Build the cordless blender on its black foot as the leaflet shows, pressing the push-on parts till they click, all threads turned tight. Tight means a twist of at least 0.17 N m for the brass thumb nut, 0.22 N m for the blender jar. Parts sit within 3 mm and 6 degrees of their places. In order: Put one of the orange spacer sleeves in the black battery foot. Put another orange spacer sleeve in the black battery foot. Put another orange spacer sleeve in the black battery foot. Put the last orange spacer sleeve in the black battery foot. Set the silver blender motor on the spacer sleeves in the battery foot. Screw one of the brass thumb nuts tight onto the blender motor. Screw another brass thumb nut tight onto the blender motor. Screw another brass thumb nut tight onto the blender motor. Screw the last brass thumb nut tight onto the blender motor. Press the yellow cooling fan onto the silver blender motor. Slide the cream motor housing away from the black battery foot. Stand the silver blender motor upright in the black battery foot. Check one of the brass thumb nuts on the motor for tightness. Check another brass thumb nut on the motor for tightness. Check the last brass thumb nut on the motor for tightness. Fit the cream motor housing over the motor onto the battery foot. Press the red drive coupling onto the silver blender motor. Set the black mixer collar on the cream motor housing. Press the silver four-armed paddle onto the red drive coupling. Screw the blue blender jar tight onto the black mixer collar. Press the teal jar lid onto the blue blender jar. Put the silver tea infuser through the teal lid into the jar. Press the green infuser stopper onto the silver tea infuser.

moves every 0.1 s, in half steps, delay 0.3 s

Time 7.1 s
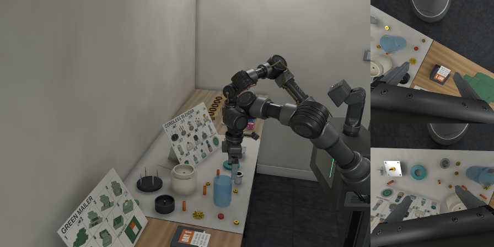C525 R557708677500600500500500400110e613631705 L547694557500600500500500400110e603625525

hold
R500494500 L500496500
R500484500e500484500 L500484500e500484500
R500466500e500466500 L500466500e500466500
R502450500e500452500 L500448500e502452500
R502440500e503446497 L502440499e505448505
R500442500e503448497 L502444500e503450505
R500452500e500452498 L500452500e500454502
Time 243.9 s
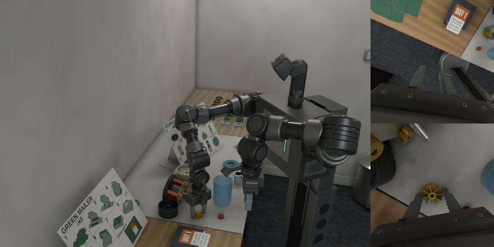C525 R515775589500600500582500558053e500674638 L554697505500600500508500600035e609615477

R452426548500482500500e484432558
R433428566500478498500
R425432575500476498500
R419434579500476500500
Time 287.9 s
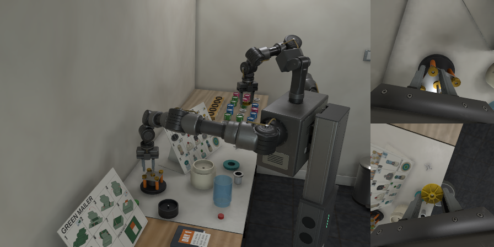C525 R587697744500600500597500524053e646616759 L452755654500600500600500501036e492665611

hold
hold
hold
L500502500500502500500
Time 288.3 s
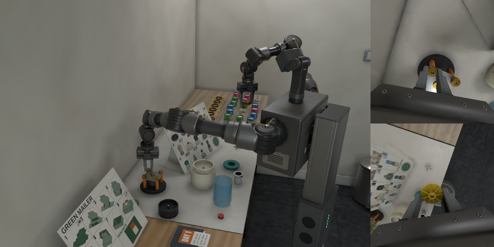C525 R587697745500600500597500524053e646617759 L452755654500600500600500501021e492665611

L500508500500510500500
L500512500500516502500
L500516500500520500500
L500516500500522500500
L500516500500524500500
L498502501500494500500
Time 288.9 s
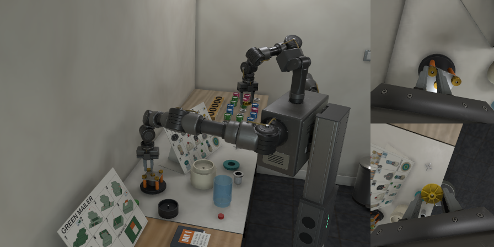C525 R588697744500600500597500524053e646616759 L452755654499600500600501495020e492665611

hold
hold
L500502500500498500500
hold
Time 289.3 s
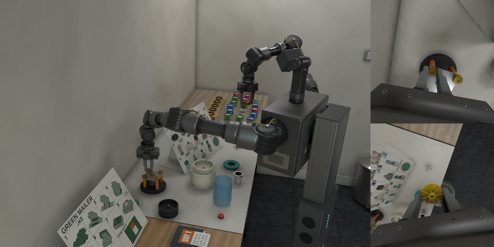C525 R587697744500600500597500524053e646617759 L452756654500600500600500490020e492664611

L500502500500500500515
hold
hold
hold
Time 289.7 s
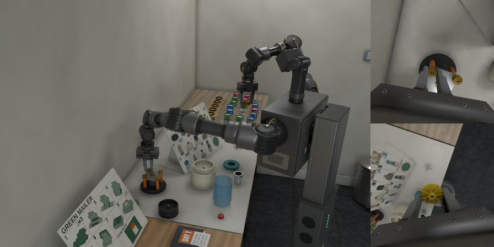C525 R587697745500600500597500524053e646617759 L452756654500600500600500493020e492665611

L500492500
L500476500
L499458498500498500500
L498442491500496500500
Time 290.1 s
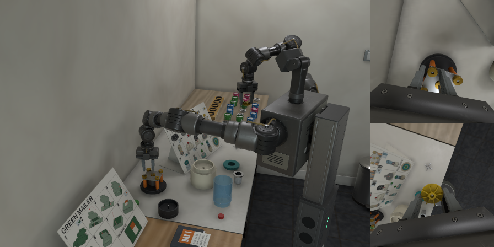C525 R587697745500600500597500524053e646616759 L452756654500600500600500493035e492665611

L496440474500494500500
L490452446500492500500
L486478429500490500500
L485512426498490500500
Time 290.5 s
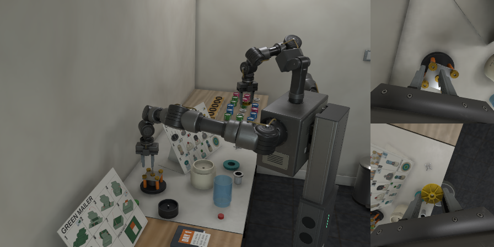C525 R587697745500600500597500524053e646616759 L451748654500600500600500494035e491660610

L489538444499492498500
L493554468
L498552489500498500500
L500544498
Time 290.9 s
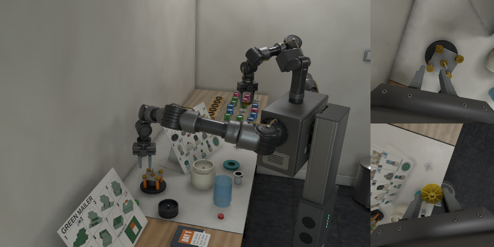C525 R587697744500600500597500524053e646617759 L449745641500600500600500500035e488655598

L502530500
L500516498
hold
hold
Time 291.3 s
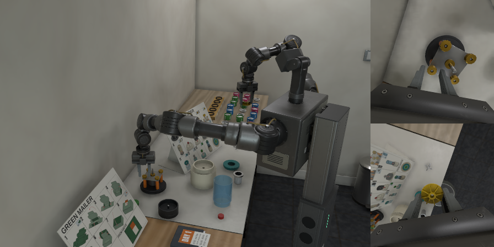C525 R587697745500600500597500524053e646616759 L448754639500600500600500502035e487661596

L500500500500500500465
hold
hold
hold
L502498500
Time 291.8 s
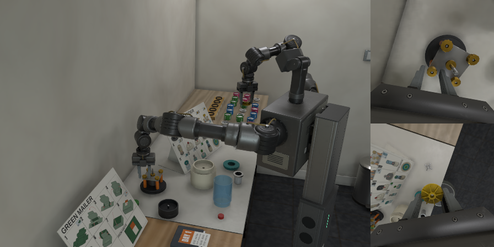C525 R587697745500600500597500524053e646616759 L448756638500600500600500502035e487663596

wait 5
L501498502
hold
hold
L501498502500502500500
L501504502500510500500
L501510502500518500500
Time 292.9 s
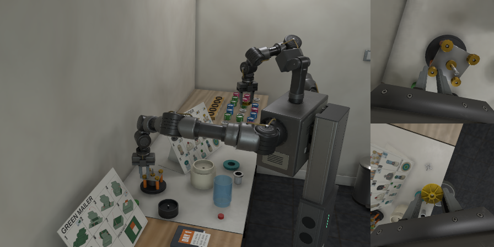C525 R587697744500600500597500524053e646616759 L448756638500600500600500502021e487663596

L504516501500522500500
L502516500500522500500
L502516500500522498500
L502514500500522498500
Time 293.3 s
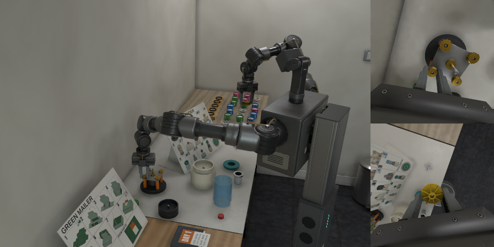C525 R587697744500600500597500524053e646616759 L448756638500600500600500495021e487663596

L502514500500522498500
L502514500500522500500
L502516499500524500500
L502514499500522500500
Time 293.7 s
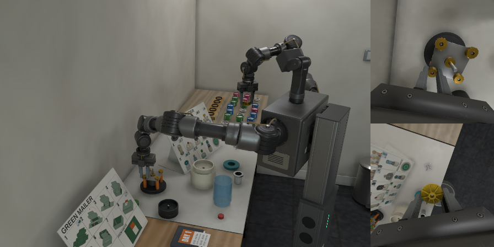C525 R587697744500600500597500524053e646617759 L448756639499600500598501481021e487662596

L498502500500498500500
hold
hold
hold
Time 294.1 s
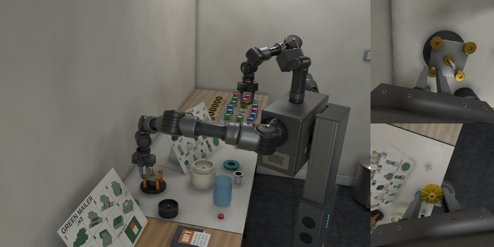C525 R588697744500600500597500524053e646617759 L448756639499600501595501469020e487661596

hold
L498502501500498500515
hold
hold
L500502500
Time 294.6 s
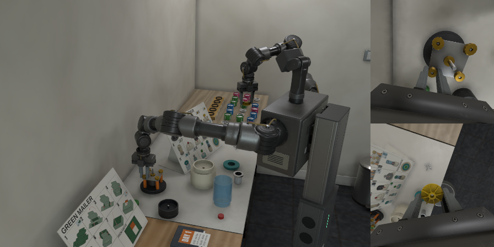C525 R587697745500600500597500524053e646616759 L448756639499600500596501473020e487662596

L500498500
L500484500
L502464499500498500500
L507444497500492500500
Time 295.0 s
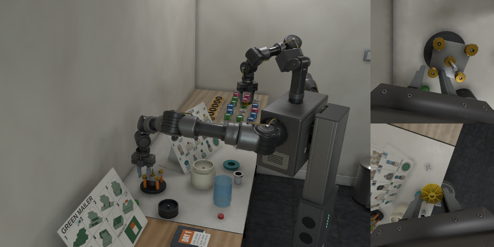C525 R587697745500600500597500524053e646616759 L448756639500600500597500474035e487662597

L515436495500482500500
L541446491500474500500
L565462485500468498500
L574496483500468498500
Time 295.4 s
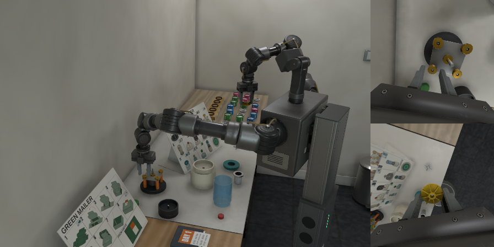C525 R587697745500600500597500524053e646616759 L449749639499600500597501477035e487656594

L565526485499472498500
L544550490499482498500
L521556497
L506550499
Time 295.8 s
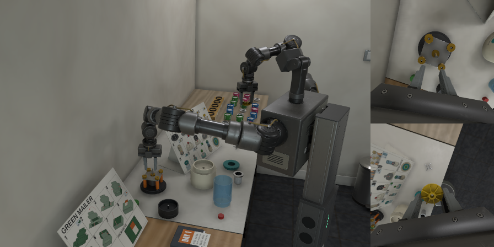C525 R587697745500600500597500524053e646617759 L458743637499600501600501495035e486653586

L502538500
L500522500
hold
hold
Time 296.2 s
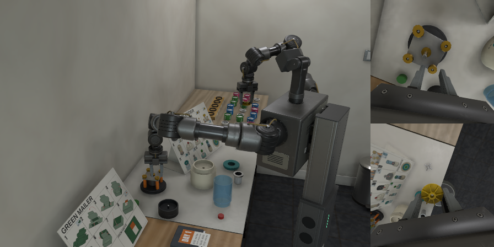C525 R587697745500600500597500524053e646617759 L464753635500600500600500503035e485659584

L500500498500500500465
hold
hold
L500498500
hold
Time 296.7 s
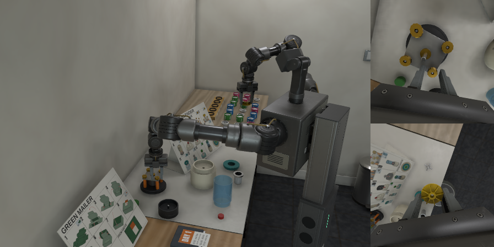C525 R587697745500600500597500524053e646616759 L464755635500600500600500502035e485661584

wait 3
L500502502500504502500
L500506502500510502500
L500512502500518502500
L500516500502522500500
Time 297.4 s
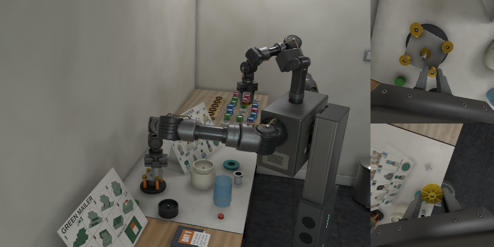C525 R587697744500600500597500524053e646616759 L464755635501600500600499503021e485661584

L500500500500496500500
hold
hold
hold
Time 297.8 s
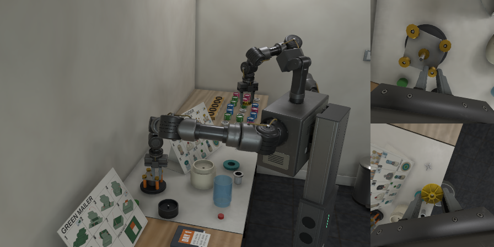C525 R588697744500600500597500524053e646616759 L464756635500600500600500494021e485660584

hold
L500500500500500500514
hold
hold
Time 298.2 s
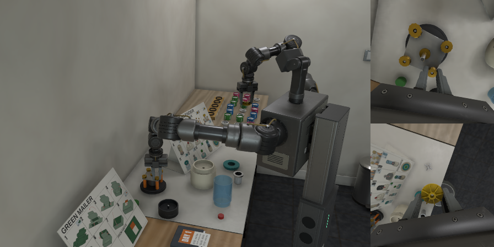C525 R587697744500600500597500524053e646617759 L464756635500600500600500500021e485660584

hold
L500500500
hold
hold
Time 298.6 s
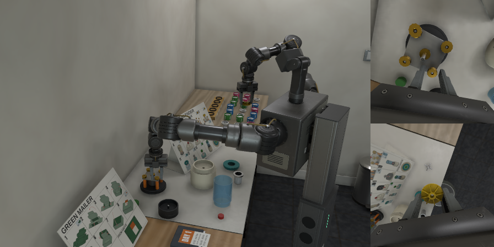C525 R587697745500600500597500524053e646616759 L464756635500600500600500500035e485660584

hold
hold
L499502498
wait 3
R500490500 L500472500
R500486500e503482488 L502440500
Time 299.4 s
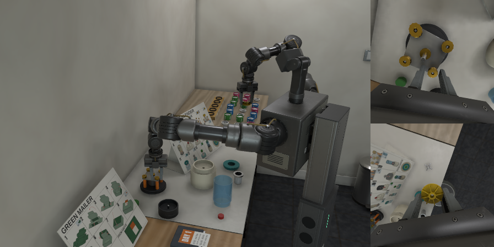C525 R587697745500600500597500524053e646617759 L464756635500600500600500500035e485661584

R500496498e501480486 L507406497500496500500
R502514499e497490493 L516394492500490500500e509426478
R500518498 L535388482500480500500e515416464
L556390472500472500500e522406452
L573396462500468500500e526410442
